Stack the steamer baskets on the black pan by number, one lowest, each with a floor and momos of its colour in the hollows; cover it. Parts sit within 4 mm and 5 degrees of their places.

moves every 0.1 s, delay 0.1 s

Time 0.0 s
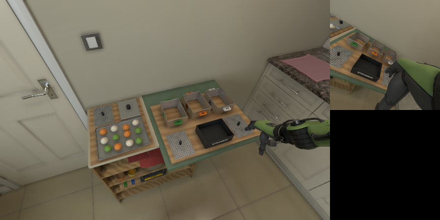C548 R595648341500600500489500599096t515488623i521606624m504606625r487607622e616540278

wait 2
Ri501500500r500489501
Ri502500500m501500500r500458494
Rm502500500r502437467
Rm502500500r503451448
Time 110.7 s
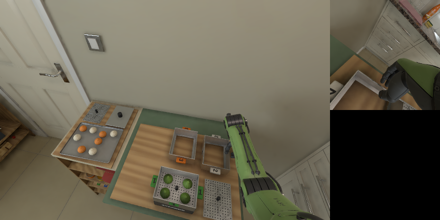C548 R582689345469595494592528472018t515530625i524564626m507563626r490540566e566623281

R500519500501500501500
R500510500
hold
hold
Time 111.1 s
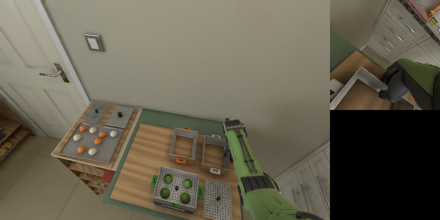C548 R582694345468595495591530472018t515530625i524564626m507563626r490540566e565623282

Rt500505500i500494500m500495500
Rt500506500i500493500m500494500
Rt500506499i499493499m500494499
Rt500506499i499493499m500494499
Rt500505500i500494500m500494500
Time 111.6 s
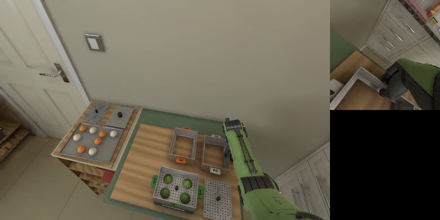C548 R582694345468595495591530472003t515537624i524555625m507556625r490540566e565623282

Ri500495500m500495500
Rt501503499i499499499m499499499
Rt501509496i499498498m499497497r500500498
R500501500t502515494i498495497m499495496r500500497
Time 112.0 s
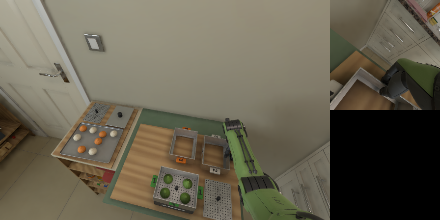C548 R582694345468595495591529472001t515538624i524554625m506554625r490540565e565623282

Rr500500497
Ri499493497m500494497r500500497
Ri499493498r500500497
Rr500500497
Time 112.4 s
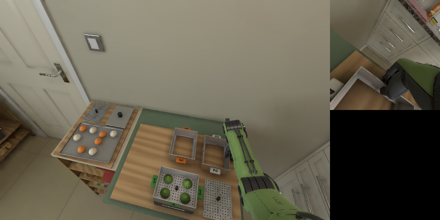C548 R582695345468595495591529472000t515539624i524553625m507554625r490541562e565623282

hold
Rt501513495r500501497
hold
hold
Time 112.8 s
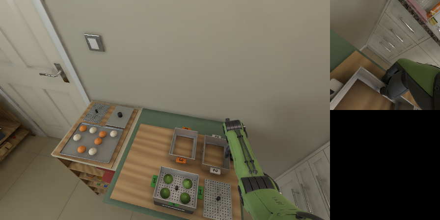C548 R582694345468595495591529472000t515539624i524553625m507554625r490541558e565623282

Rm499494498r500501498
R498500501
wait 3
R499496501500498500500
R499490501500496500500
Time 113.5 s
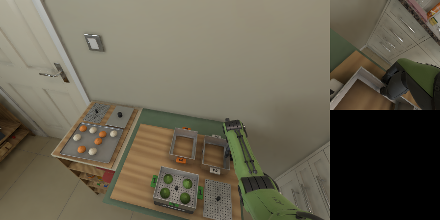C548 R582694345468595495592530473000t515539624i524553625m507553625r490542556e565623282

R499480501500492500500
R499472502500489500500
R499463502500486500500
R498458502499484499500
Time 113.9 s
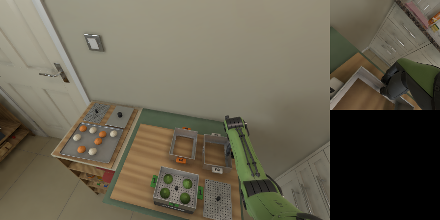C548 R582685345470595491594529484000t515539624i524553626m507553625r490542556e568624278

R494457501499483500500
R490459499500483500500
R489464498500485500500
R489470499500487500500
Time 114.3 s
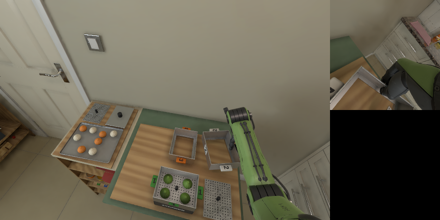C548 R580666344474595483596527510000t515539624i524553626m507553625r490542556e571624276

R490480499500491501500
R493488500500494501500
R495495500
hold
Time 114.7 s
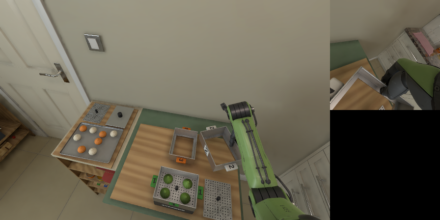C548 R578660343476595481594527519000t515539624i524553626m507553625r490542556e571624275

hold
hold
hold
hold
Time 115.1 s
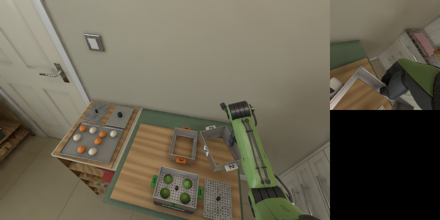C548 R577660343476595481594528519000t515539624i524553626m507553625r490542556e571624276

hold
hold
R498499501 B498500504
B492500515
B484500530
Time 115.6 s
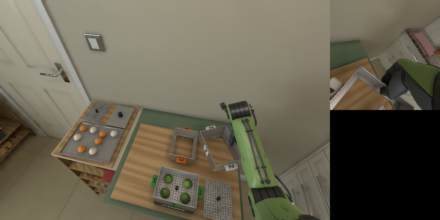C548 R577660343476595481594528519000t515539624i524553626m507553625r490542556e571624275

R498499499500500501500 B475499546
Rt500513496i498493497m499495498r500501500 B468498559
R497498499 B463498568
B460498571
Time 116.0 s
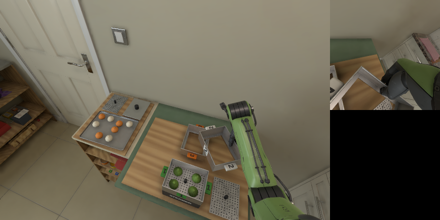C548 R577660344476595481594528519000t515539624i523553625m506553625r490543556e571624276

B460497572
B462497571
B466498563
B471498551
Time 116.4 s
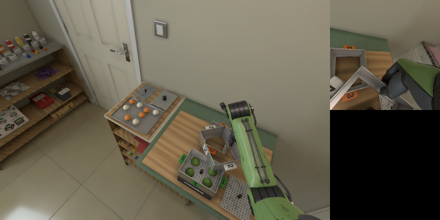C548 R577660344475595481594528519000t515539624i523554625m506553625r490543556e571624276

B478499539
B486499524
R500501502
R500501502
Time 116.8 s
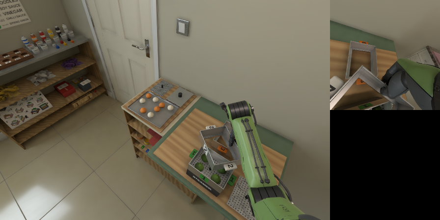C548 R577660344476595481594528519000t515539624i523554625m506553625r490543556e571624276

hold
hold
hold
R499497499500498500500
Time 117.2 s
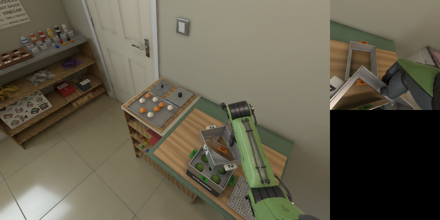C548 R577660344476595481594528519000t515539624i523554625m506553625r490543556e571624276

R498496499500496500500
R495495500500492501500
R490494499500489502500
R484493498499485502500
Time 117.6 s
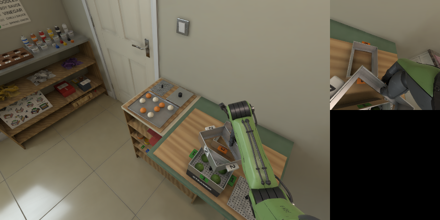C548 R576658343478595478592528528000t515539624i523554625m506553625r490543556e571625275

R480494496499482503500
R477495496498481503500
R476496497498481504500
R475498497497481504500
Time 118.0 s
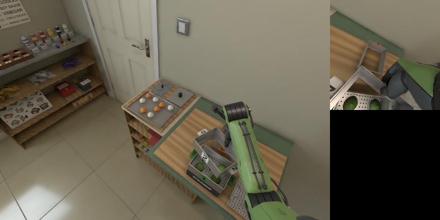C548 R567656341481594471580532551000t515539624i523554625m506553625r490543556e567627273

R476499496497482504500
R477498496498483504500
R480498496498485503500t499513495m500495497
R485499498499490503500
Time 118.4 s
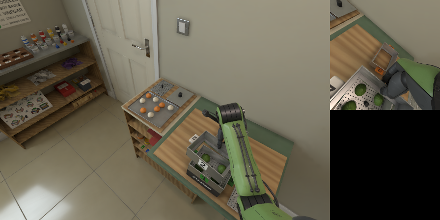C548 R559656339486592464564537568000t515539624i523554625m506553625r490543556e562629272

R491500499499494502500
R495499500
R497499500
hold
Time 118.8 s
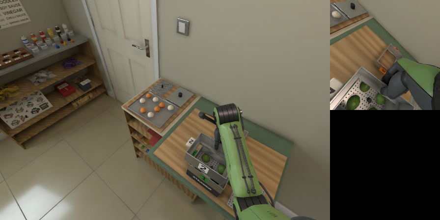C548 R557656339487592462559538571000t514539624i523554625m506554625r490543556e560630272

hold
hold
hold
R500499500
R500499500499499500500
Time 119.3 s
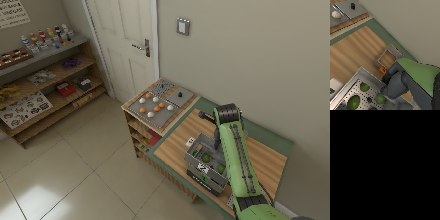C548 R557656339487592462560538571000t514539624i523554625m506554625r490543556e560630272

hold
hold
R503503499500501500500
R508506498499501499500
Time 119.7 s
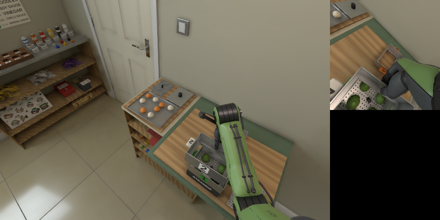C548 R557656339487592462559538571000t514539624i523554625m506554625r490543556e561629272

R511508497499501498500
R511508498499501498500
R510508498499501498500
R509508498499501498500
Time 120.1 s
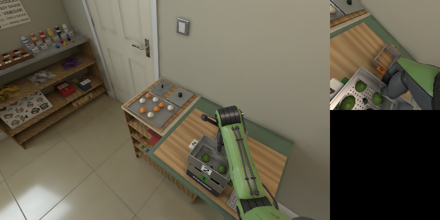C548 R562659338490591461562537570000t514539624i523554625m506554625r490543556e564629270

R506508499
R502507499
R499506500
R499506500500500501500
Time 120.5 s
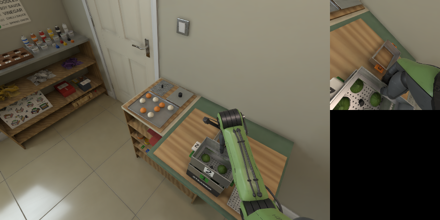C548 R564663337490591461562536569000t514539624i523554625m506554625r490543556e565630269

R499505500
R499504501
R499502502
R498500503
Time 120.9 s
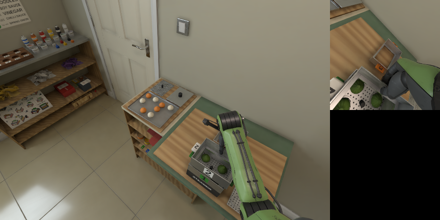C548 R564665337490591461562536569000t514539624i523554625m506554625r490543556e564630268

R498499503
R499499503
R499499502t501512496
hold
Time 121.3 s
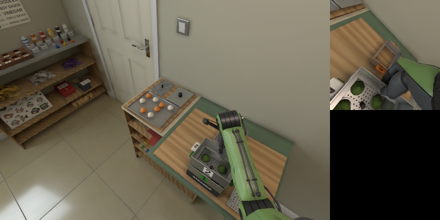C548 R564665338490591461562537569000t514539624i523554625m506554625r490543556e564630269

R499501500501500500500
R499503499502500500500
R499503498503500500500
R499503498504500500500
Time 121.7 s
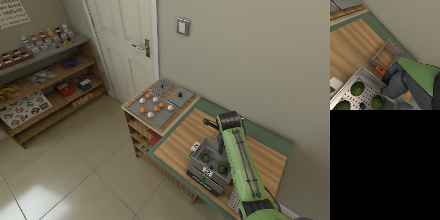C548 R564666338490592463562535570000t515539624i523554625m506554625r490543556e564630267

R499503498505500500500
R498502498505500501500
R498502498503500501500
hold
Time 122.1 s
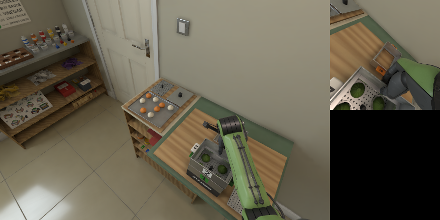C548 R564666338490595470562530572000t515539624i523553625m506553625r490543556e565631264

hold
R499498499t500513495m500496499
R499493499499500500500
R499484500498500500500
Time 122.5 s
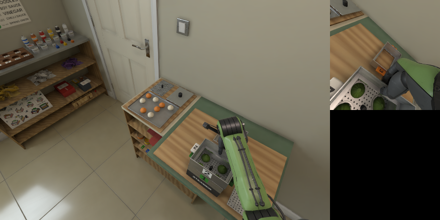C548 R564666338490595470562530572000t515539624i523554625m506553625r490543556e566631264

R499478501498500500500
R497478501498500500500
R495482501498500501500
R489489502498500503500
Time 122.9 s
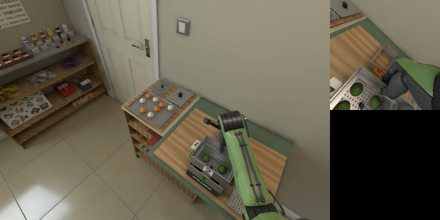C548 R563658338491594467563531572000t515539624i523554625m507553625r490543556e565630268

R483494503497500504500
R483498503497500504500
R487499503498500503500
R493500502499500502500
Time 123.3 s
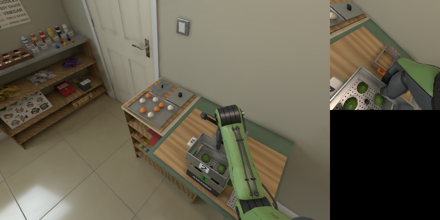C548 R557655339486592464561536570000t515539624i523554625m507553625r490543556e561630271

hold
hold
R503503499500500500500
R507506498499500499500
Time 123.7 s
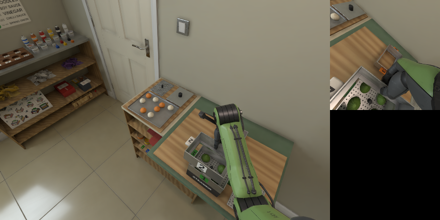C548 R557656339486592464561536570000t515539624i523554625m507553625r490543556e561630271

R510508497498499498500
R510507498498499498500
R510507498499500498500
R509507498499500498500
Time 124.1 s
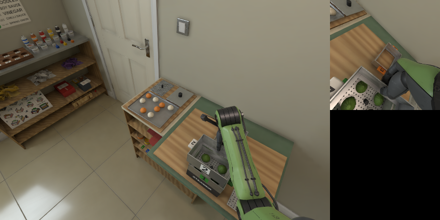C548 R562659338489592463562536570000t515539624i523554625m507553625r490543556e563630270

R506507498
R502507499
R499507500
R498507500
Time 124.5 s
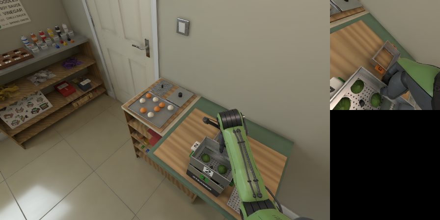C548 R563662337490592462562535570000t515539624i523554625m507553625r490543556e564630268

R499505500
R499503501
R499501502500500501500
R498500503
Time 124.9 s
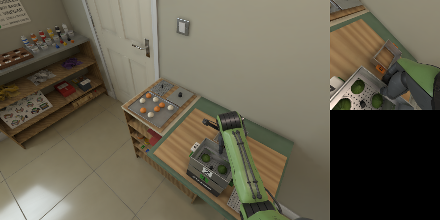C548 R564664338490592462562535570000t515539624i523554625m507553625r490543556e564630268

R498500503
R499500503
R499499502
R499499501
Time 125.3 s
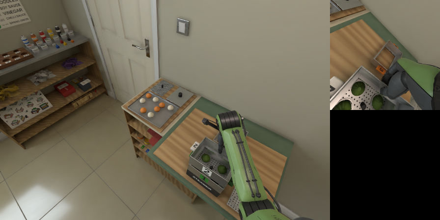C548 R563664339490592462562536570000t515539624i523554625m507553625r490543556e564630269

R499501500501500500500
R499503499503500500500
R499503498504500500500
R499503497503500500500
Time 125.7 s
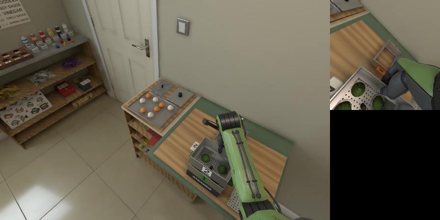C548 R563665339490593465562534571000t515539624i523554625m507553625r490543556e564631266

R500503498504500500500
R499503498505499500500
R499502499504499500500
hold
